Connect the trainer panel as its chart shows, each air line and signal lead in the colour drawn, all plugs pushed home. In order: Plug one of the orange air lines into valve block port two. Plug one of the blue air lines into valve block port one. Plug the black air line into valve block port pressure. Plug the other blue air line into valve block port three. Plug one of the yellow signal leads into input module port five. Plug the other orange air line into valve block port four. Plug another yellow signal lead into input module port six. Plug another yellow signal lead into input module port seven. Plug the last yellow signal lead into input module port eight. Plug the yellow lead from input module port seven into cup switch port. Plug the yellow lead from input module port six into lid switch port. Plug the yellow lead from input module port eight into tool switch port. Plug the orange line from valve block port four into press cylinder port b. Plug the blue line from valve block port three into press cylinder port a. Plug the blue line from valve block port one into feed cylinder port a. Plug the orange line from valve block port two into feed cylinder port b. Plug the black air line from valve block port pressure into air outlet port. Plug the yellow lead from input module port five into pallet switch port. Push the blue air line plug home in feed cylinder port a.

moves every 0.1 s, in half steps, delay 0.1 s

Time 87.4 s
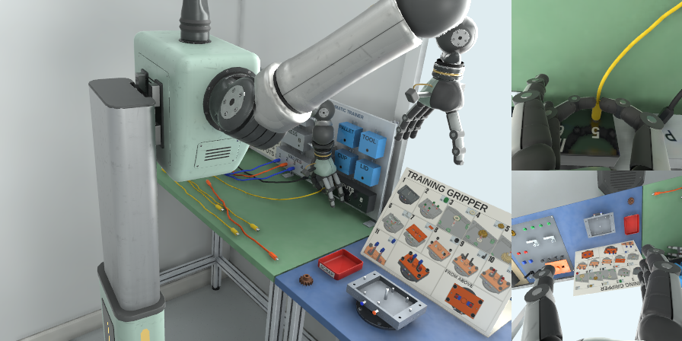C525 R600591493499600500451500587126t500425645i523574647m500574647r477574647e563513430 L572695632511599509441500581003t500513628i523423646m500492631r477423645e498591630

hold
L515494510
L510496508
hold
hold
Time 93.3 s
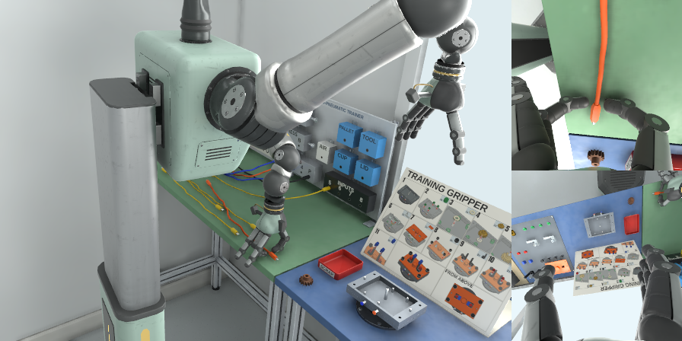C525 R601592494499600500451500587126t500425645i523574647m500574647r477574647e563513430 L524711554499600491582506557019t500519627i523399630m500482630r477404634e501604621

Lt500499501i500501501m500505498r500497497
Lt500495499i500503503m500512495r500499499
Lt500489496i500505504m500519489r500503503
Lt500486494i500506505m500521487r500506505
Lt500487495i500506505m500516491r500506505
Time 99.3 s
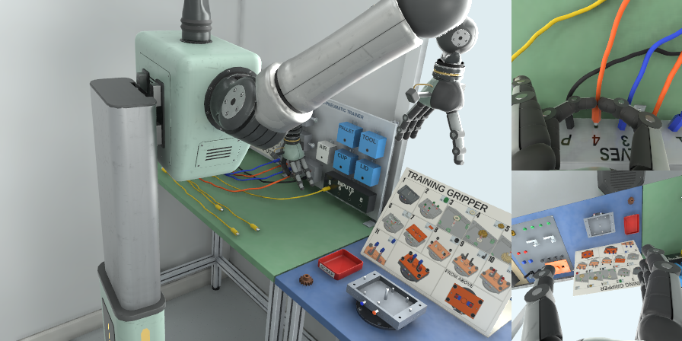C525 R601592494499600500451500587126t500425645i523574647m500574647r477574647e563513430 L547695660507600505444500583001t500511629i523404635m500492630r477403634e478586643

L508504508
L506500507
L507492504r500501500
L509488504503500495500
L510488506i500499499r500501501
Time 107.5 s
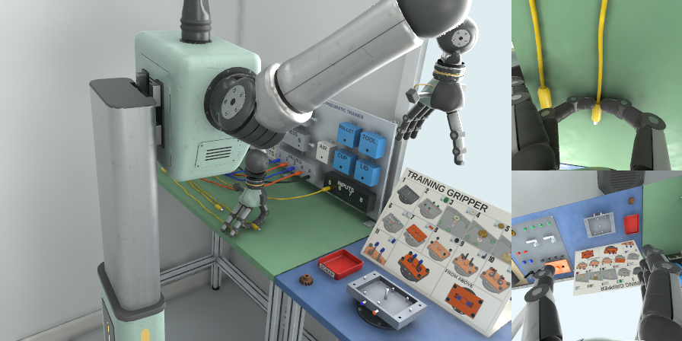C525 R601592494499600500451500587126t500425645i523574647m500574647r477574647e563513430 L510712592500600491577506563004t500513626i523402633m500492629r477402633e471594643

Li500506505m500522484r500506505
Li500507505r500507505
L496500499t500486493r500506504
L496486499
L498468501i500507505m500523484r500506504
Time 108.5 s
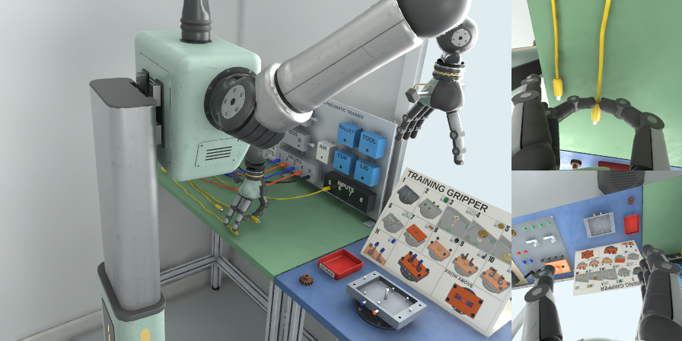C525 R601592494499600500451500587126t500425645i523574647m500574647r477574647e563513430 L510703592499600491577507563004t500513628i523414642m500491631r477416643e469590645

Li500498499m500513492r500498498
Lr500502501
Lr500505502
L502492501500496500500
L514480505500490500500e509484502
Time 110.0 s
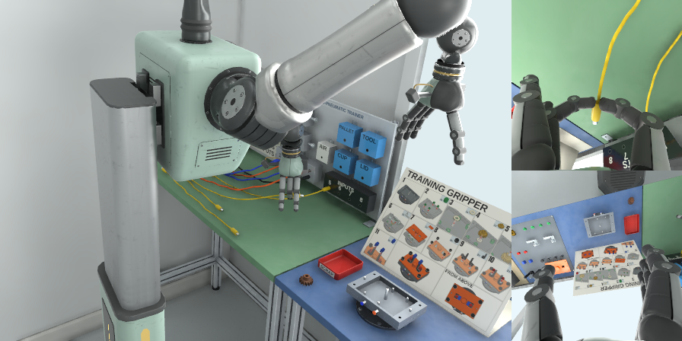C525 R601592494499600500451500587126t500425645i523574647m500574647r477574647e563513430 L546686603509600497504503600003t500512628i523411640m500492631r477422645e484583641

L578500535503446497500t500486492m500523483
L578500537503446497500t500485491m500524482
L569506535504450499500m500525481
L558516532504458499500t500485490
L546528527503466497500
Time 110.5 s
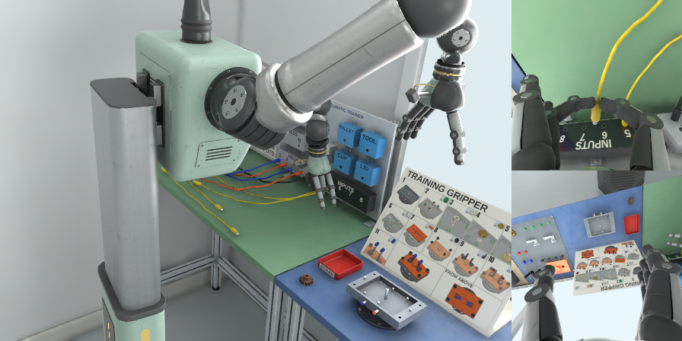C525 R601592494499600500451500587126t500425645i523574647m500574647r477574647e563513430 L567687613510599504456501590003t500512628i523411640m500492630r477422645e497587632

L533538522503474497500e536520466
L521538517502482499500
L513526511502490499500
L506514507501494498500t500486492m500523483
Lt500489494i500501501m500519488r500502501
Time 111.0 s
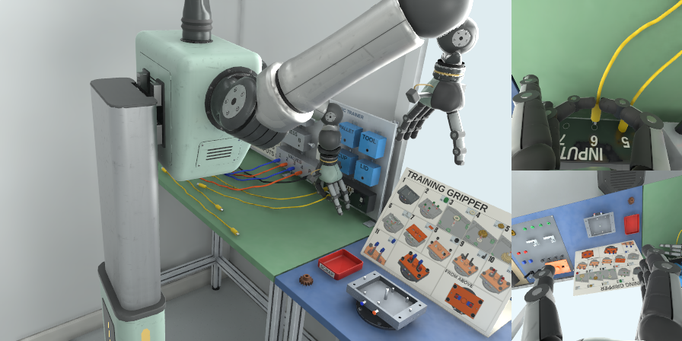C525 R601592494499600500451500587126t500425645i523574647m500574647r477574647e563513430 L575696618509599507439500579003t500512628i523411640m500492630r477422645e503591626

Lt500493496i500502501m500513492r500503502
Li500501501r500502501
Lt500493496r500499500
L501498502i500497498
L505494505
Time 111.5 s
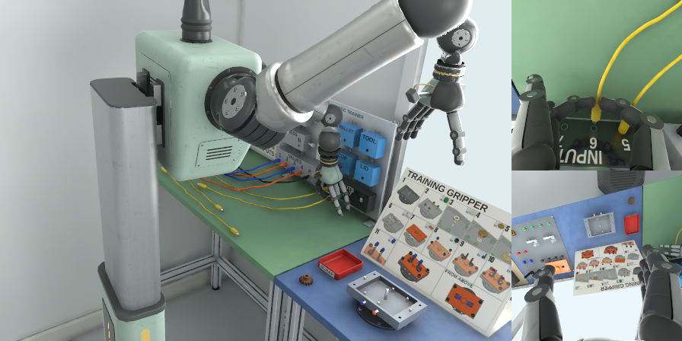C525 R601592494499600500451500587126t500425645i523574647m500574647r477574647e563513430 L575696619510599508439500579004t500513628i523414642m500491631r477423646e503591626

L510492506
L510496508
L508500508
L506504507
L503502505
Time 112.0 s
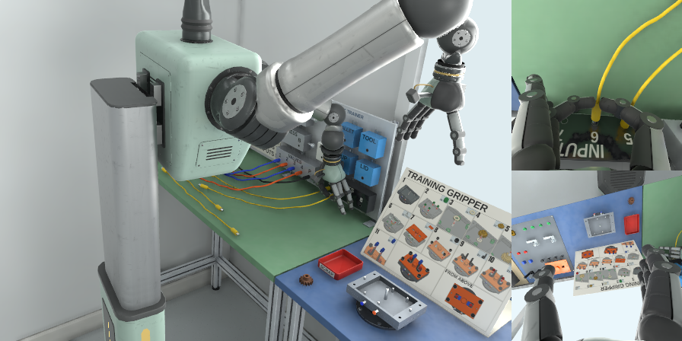C525 R601592494499600500451500587126t500425645i523574647m500574647r477574647e563513430 L578696621510599508439500579004t500513628i523414642m500491631r477423646e505591623

L503498505
L505494505
L506492507501502498500t500491495i500497498m500516490
L506492507t500489494m500519488
Lt500488493m500521486
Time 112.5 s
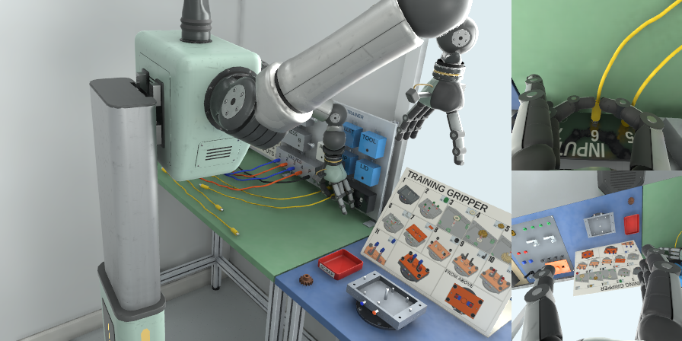C525 R601592493499600500451500587126t500425645i523574647m500574647r477574647e563513430 L579696622510599508440500580004t500513628i523414642m500491631r477423646e506591623

Lt500486491m500523483
Lt500485490m500525481
Lt500484490m500526480
L505496505501500498500
L508494506503502497500
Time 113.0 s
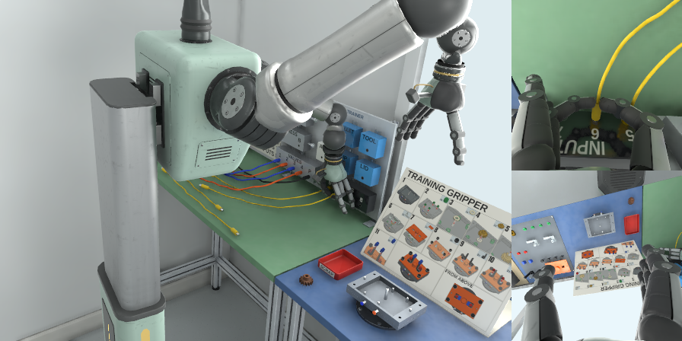C525 R601592494499600500451500587126t500425645i523574647m500574647r477574647e563513430 L579696622511599508440500580003t500512628i523414642m500492631r477423646e506591623

L511492510503502497500
L515492510
L516494512
hold
hold
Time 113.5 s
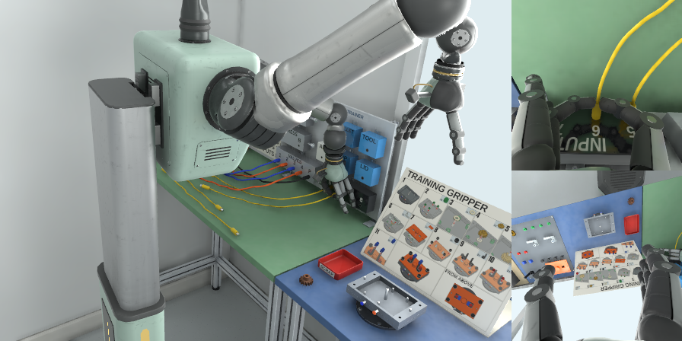C525 R601592493499600500451500587126t500425645i523574647m500574647r477574647e563513430 L581695623511599509441499581003t500512628i523414642m500492631r477423646e507591622

L508496508
L508496508
hold
hold
hold
L506496507t500486491i500496497m500523483r500497499
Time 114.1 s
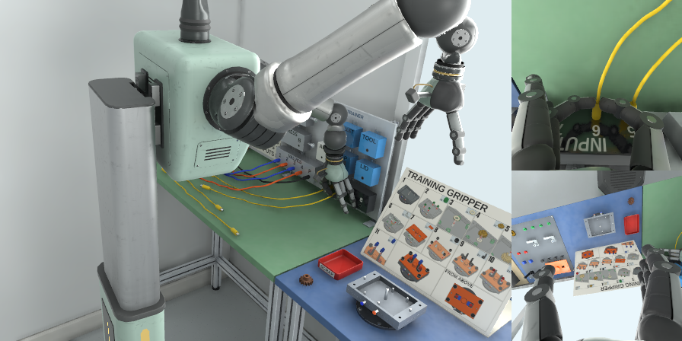C525 R601592493499600500451500587126t500425645i523574647m500574647r477574647e563513430 L581695623512599509441499581003t500512628i523414642m500492631r477423646e507591622

L505496505t500494496i500492494m500511492r500490495
L501496502t500504500i500485489m500496498r500480488
L498492499t500507501i500486490m500491500r500483489
L493476498t500508502i500490492m500490500r500487491
L486460493t500507502r500490492
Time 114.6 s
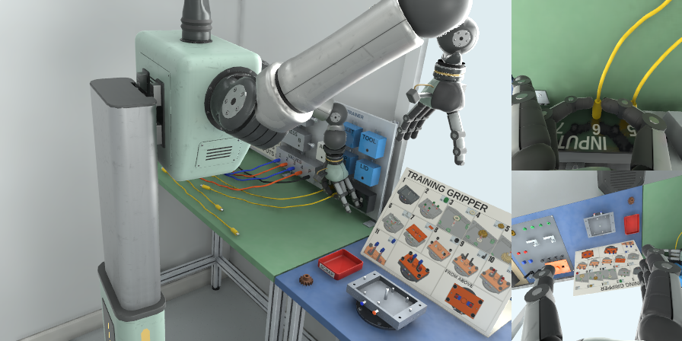C525 R601592494499600500451500587126t500425645i523574647m500574647r477574647e563513430 L581693623512599510441499581015t500518629i523402633m500484630r477404635e505590624

L467454494500502500500t500503500i500496496m500497500
L449456495498506501500t500500499
L420468496498512501500r500499499
L399480500498518501500t500499500e422484558
L391492502496524501500m500501500e415486554
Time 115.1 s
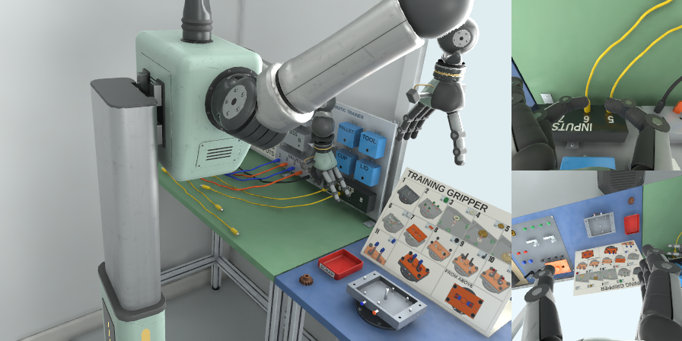C525 R601592494499600500451500587126t500425645i523574647m500574647r477574647e563513430 L564684621513599508448500586021t500520628i523398629m500481630r477398629e490584637

L393496502496532501500e415488545
L394500499497542503500e413486540
L398502498497548503500
L402502499497552503500
L404504499495552503500
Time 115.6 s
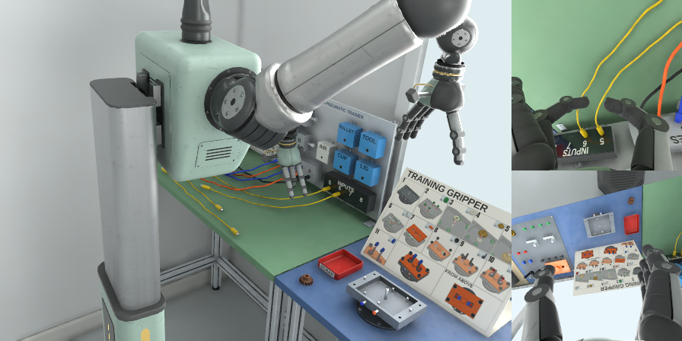C525 R601592494499600500451500587126t500425645i523574647m500574647r477574647e563514430 L536684622513599500486501599020t500520629i523398629m500482630r477398629e465581648

L404506499495552505500
L402508499497554505500
L405512500499554502500
L404516499499554504500
L404518499499554504500
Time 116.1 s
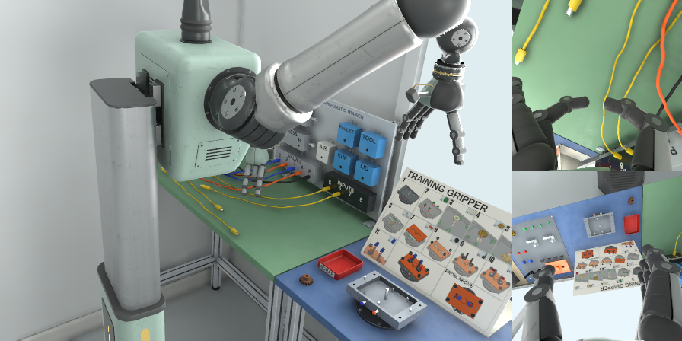C525 R601592494499600500451500587126t500425645i523574647m500574647r477574647e563514430 L510687622507599493536504593020t500520629i523398629m500482630r477397629e444579650

L404520499497554505500e441494497
L408522497499550504500e445494496
L413526498499544502500e453494494
L423536498499532502500e461502494
L435540497501522502500
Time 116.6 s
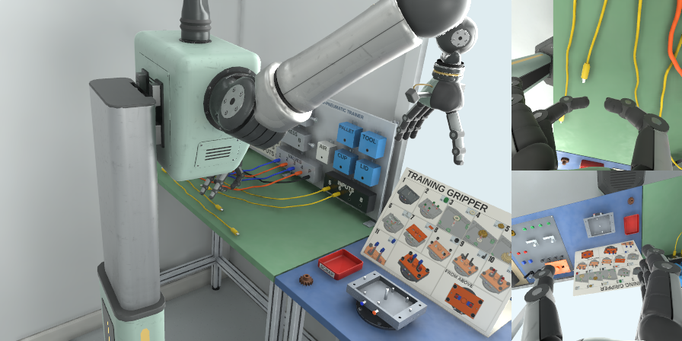C525 R601592494499600500451500587126t500425645i523574647m500574647r477574647e563514430 L485695622501600490572506569020t500520629i523398629m500482630r477397629e429578649

L452534498501512502500
L471522499500504500500
L487510497500502500500
L495502497
hold
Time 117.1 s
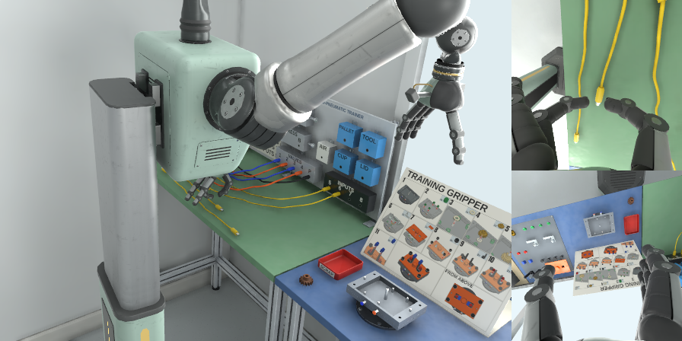C525 R601592494499600500451500587126t500425645i523574647m500574647r477574647e563514430 L478701621499600490576507564020t500520629i523398629m500482630r477397629e426579648

hold
L501512502500502500500
L501526504500506500500
L501534502500508500500
L500534500500506500500
L500528500
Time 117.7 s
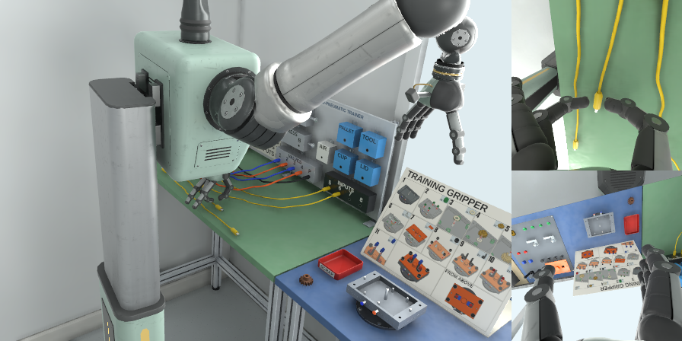C525 R601592494499600500451500587126t500425645i523574647m500574647r477574647e563514430 L478707622498600490579507561020t500520629i523398629m500482630r477397629e430583648

L499520498
L498516499
L498512499
hold
L495506497500500500500
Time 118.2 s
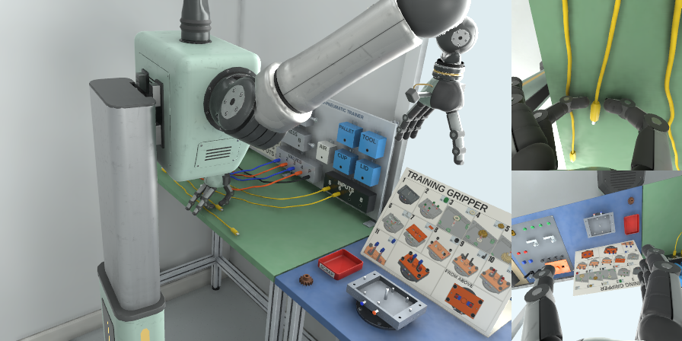C525 R601592494499600500451500587126t500425645i523574647m500574647r477574647e563514430 L479711623499600491579507561018t500518627i523398629m500482630r477397629e432584648

Lt500502503
hold
Lm500501501
Lt500498502m500505500
Lt500497502
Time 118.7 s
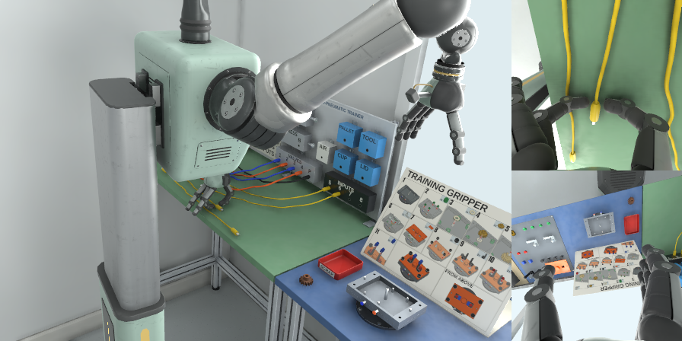C525 R601592494499600500451500587126t500425645i523574647m500574647r477574647e563514430 L479711623499600491579506561018t500518627i523398629m500483630r477397629e432584648

Lm500505500
Lm500504501
Lt500498502m500504501
Lt500498502m500504501
Lt500497502m500505501
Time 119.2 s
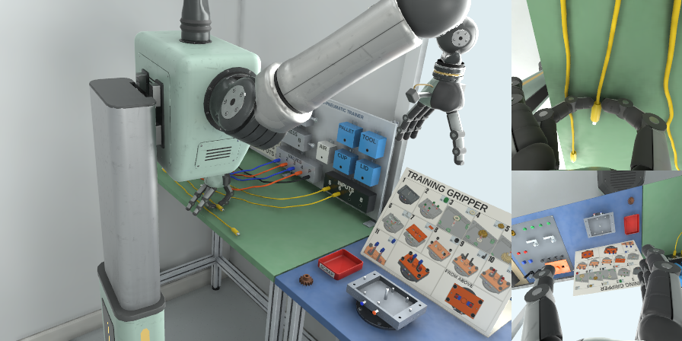C525 R601592494499600500451500587126t500425645i523574647m500574647r477574647e563514430 L479711623499600491579506561008t500515627i523398629m500489630r477397629e432584648

Lt500502501m500501500
Lt500496498i500502502m500509494r500502502
Lt500490494i500504504m500518487r500505504
Lt500486492i500506505m500522483r500506505
Lt500486493i500506505m500522484r500506505
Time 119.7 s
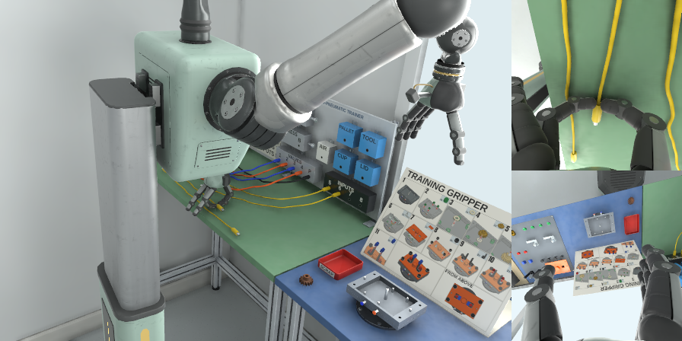C525 R601592494499600500451500587126t500425645i523574647m500574647r477574647e563514430 L479712622499600491579506561003t500514626i523400631m500493628r477401632e432584648

Li500506505r500506505
Li500507505r500506505
Li500507505r500507505
L495500497t500486493i500507504m500522484
L495486497i500507504
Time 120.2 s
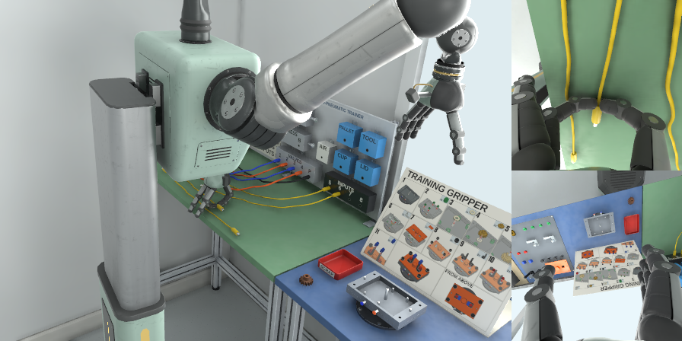C525 R601592494499600500451500587126t500425645i523574647m500574647r477574647e563514430 L479712622499600491579506561002t500513626i523410639m500493629r477409639e432584648

L498468499i500506504r500502501
L500458500t500489495i500507504m500519488r500503502
L498462499t500492497i500506503m500515492r500504503
L499476496t500494498i500503501m500512494r500504502
Li500502501r500500499
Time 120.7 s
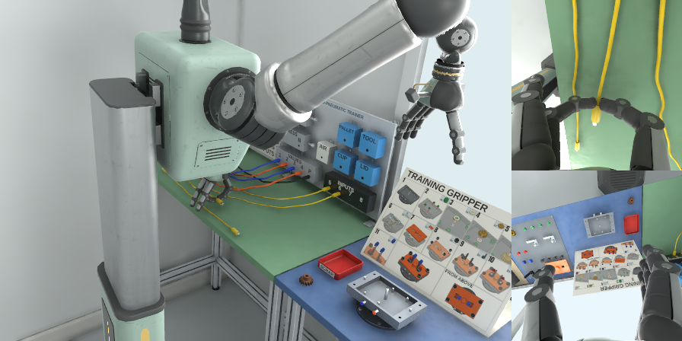C525 R601592494499600500451500587126t500425645i523574647m500574647r477574647e563514430 L478703622499600490579507561002t500513628i523420644m500493631r477415642e427581648

L500498500t500493497i500502501m500513492r500497498
hold
hold
hold
L511490493500496500500
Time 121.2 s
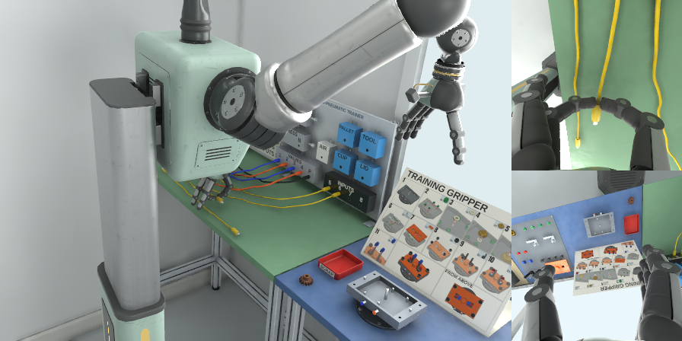C525 R601592494499600500451500587126t500425645i523574647m500574647r477574647e563514430 L479703622499600490579507561003t500513628i523421645m500493631r477415642e427581648

L530478488500490500500
L556466483502482499500
L576458476502474499500e559492511
L589458470502464499500t500492496m500514491e573496510
L597464468502458499500e582504505
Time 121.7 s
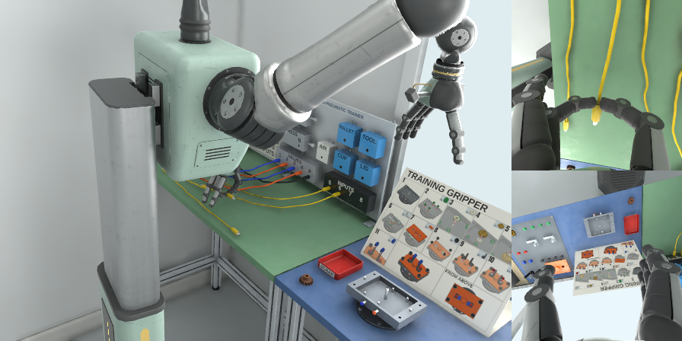C525 R601592494499600500451500587126t500425645i523574647m500574647r477574647e563513430 L493695618501600491568506573003t500513628i523422645m500493631r477414642e439580650

L597472466502454499500t500490495m500517489e589506501
L600472465501452498500t500489494m500519487
L600472465502452499500t500487493m500521485
L600476465502452499500t500486491m500523482
L600480465503452497500t500484490m500525480
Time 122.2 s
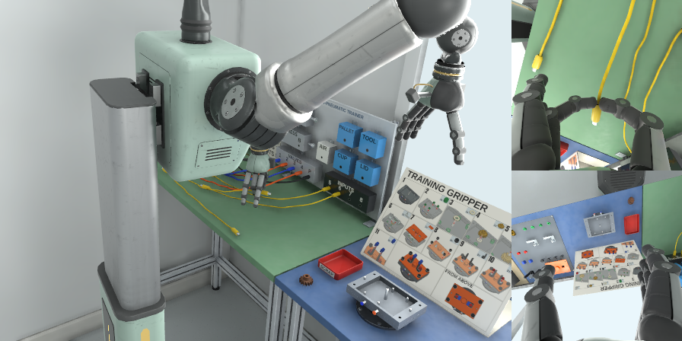C525 R601592494499600500451500587126t500425645i523574647m500574647r477574647e563513430 L521688609505600494530504595001t500512628i523422645m500493631r477414642e464582648

L598486466503452497500
L596494472502452499500
L598500480502454499500e593506459
L603500491504454499500
L608498500504452499500
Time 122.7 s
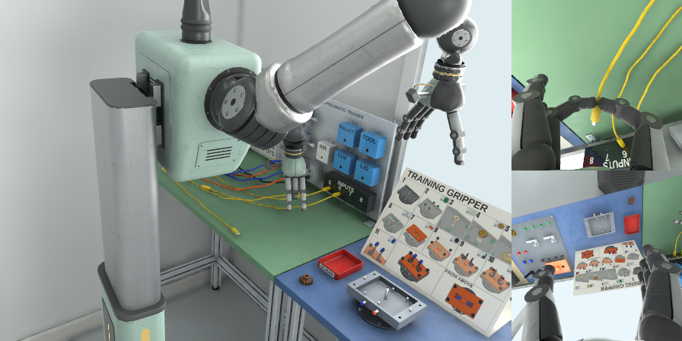C525 R601592494499600500451500587126t500425645i523574647m500574647r477574647e563513430 L549686602508600499485502599001t500512628i523422645m500493630r477414642e489584638

L605500505502452499500
L602502508502454499500
L584512513504462499500
L562524515503470497500
L540534518501478498500
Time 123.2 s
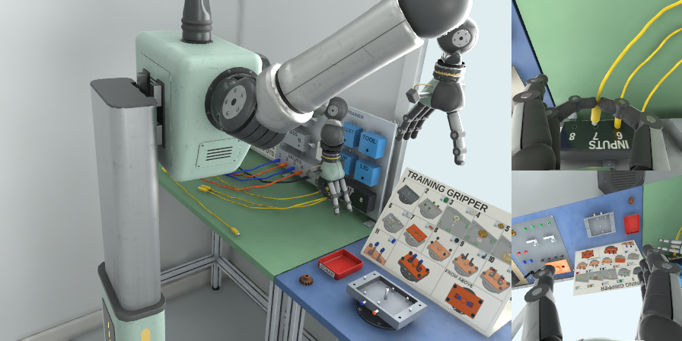C525 R601592494499600500451500587126t500425645i523574647m500574647r477574647e563513430 L576688604506600504446500584001t500512628i523422645m500493630r477414642e508589622

L526536520502486499500
L517530516502490499500t500486491m500524482
L509520510501494498500t500490494i500501500m500519488r500499499
Lt500492496m500515491
Lt500493496i500501500m500514492r500498499
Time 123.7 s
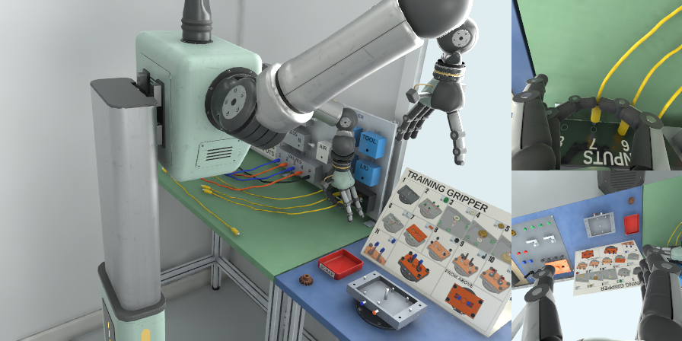C525 R601592494499600500451500587126t500425645i523574647m500574647r477574647e563513430 L582696608506600506436500577001t500512628i523422645m500493631r477415643e512593616

hold
L498498501r500495497
hold
hold
hold
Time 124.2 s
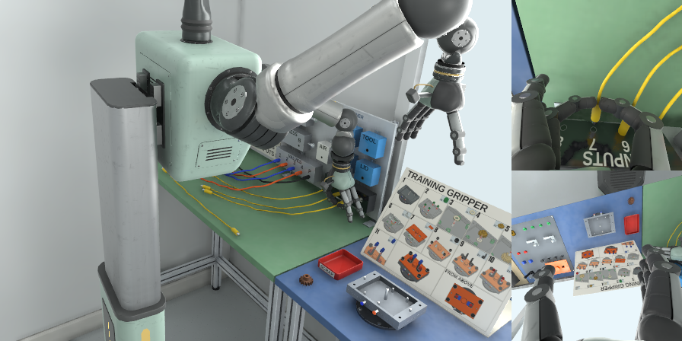C525 R601592494499600500451500587126t500425645i523574647m500574647r477574647e563513430 L582696608507600506437500577002t500512629i523423646m500493631r477412641e512593616

L503494503503500495500
L508492508506500492500
L509496510506500492500
L507502511
L506502509
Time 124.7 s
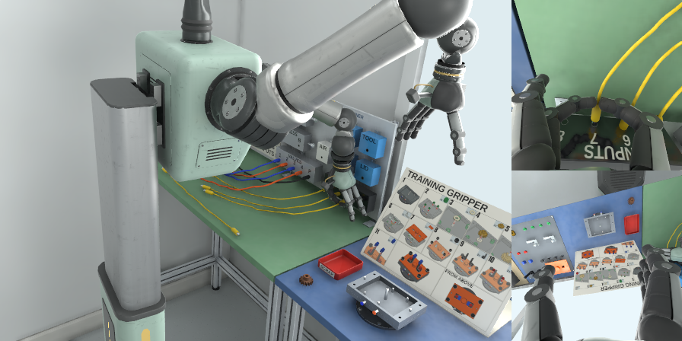C525 R601592494499600500451500587126t500425645i523574647m500574647r477574647e563513430 L585696610511599509437500577002t500512629i523423646m500493631r477412640e511593616

L506498507
L505494505500502500500
L506492507501504498500t500491495i500499500m500515490
Lt500490494m500518488
Lt500488493m500520486
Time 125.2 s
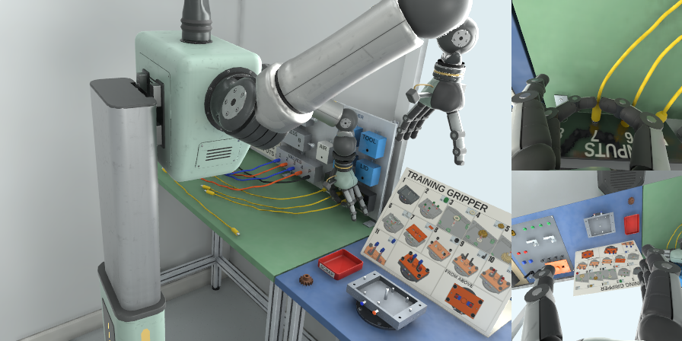C525 R601592493499600500451500587126t500425645i523574647m500574647r477574647e563513430 L586696611512599509438500579002t500512629i523422645m500493631r477412640e512593616

L503496505500500500500t500486492m500522484
Lt500485490m500524481
Lt500484489m500526479
hold
L506494509501504498500
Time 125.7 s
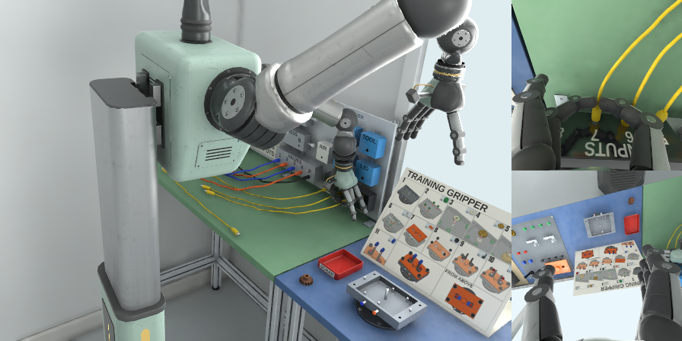C525 R601592494499600500451500587126t500425645i523574647m500574647r477574647e563513430 L586696611511599509438500579001t500512629i523422645m500493631r477412640e512593615

L509492512501506498500
L514490513
L516492514
L516492514
L516492514501500498500
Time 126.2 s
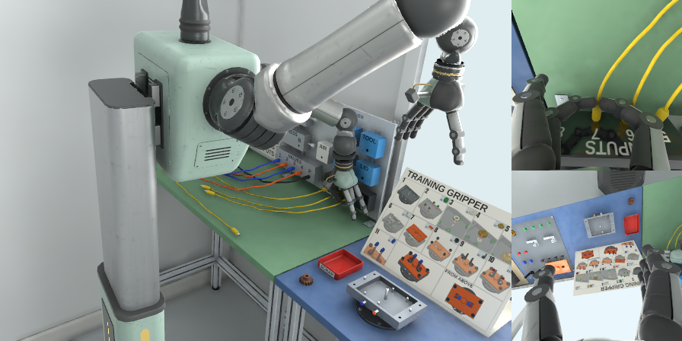C525 R600592493499600500451500587126t500425645i523574647m500574647r477574647e563513430 L587696612511599509441500580001t500512629i523422645m500493631r477412640e513593614

hold
L516494514
hold
hold
L511492511
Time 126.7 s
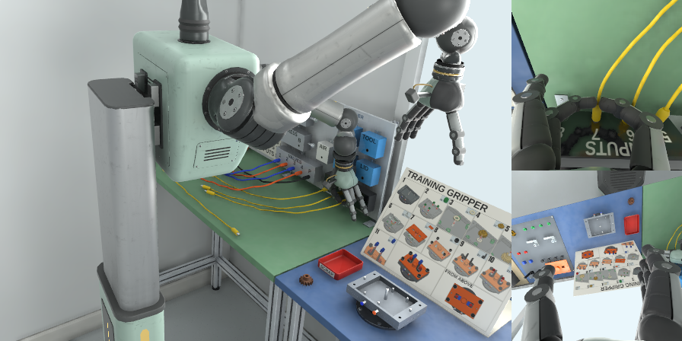C525 R600592493499600500451500587126t500425645i523574647m500574647r477574647e563513430 L587696612511599509441499581001t500512629i523422645m500493631r477412640e513593614

L508490508
L506488507
L503486505
L506486507
L511488510
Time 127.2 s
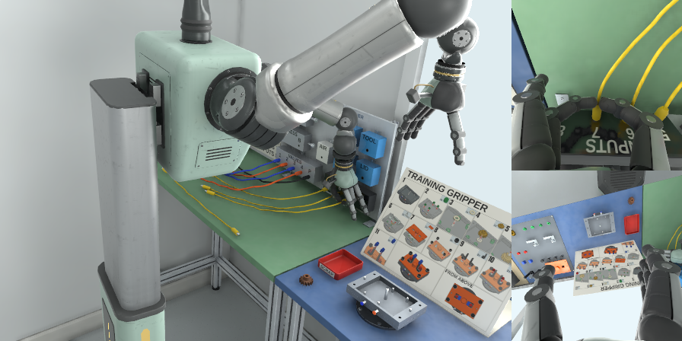C525 R601592494499600500451500587126t500425645i523574647m500574647r477574647e563513430 L587695612512599509441500581001t500512629i523422645m500493631r477412640e512592616

L514490513
L516492514
hold
L511494511
hold
